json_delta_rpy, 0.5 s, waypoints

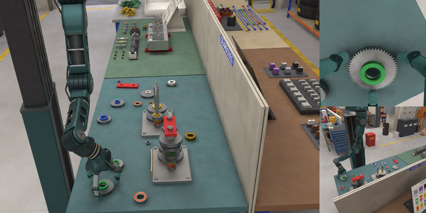R 112 -338 20, 0 0 -100, -97 -23 0, 90, tips 0 -53 153, 46 27 152, -46 27 152. Base. Camera 201 -1336 914, 12 86 -50, 99 -16 -4

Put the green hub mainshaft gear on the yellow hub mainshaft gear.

{"arm": {"position": {"x": 0.0, "y": -0.1, "z": -5.1}, "rotation": {"roll": -0.2, "pitch": 0.0, "yaw": 0.0}, "grip": 0.49, "thumb": {"thumb_x": 0.0, "thumb_y": 10.3, "thumb_z": 0.0}, "index": {"index_x": -9.7, "index_y": -5.1, "index_z": 0.0}, "middle": {"middle_x": 9.0, "middle_y": -5.0, "middle_z": -0.1}}, "base": {"forward": 0.1, "left": 0.0, "turn_left": 0.0}}
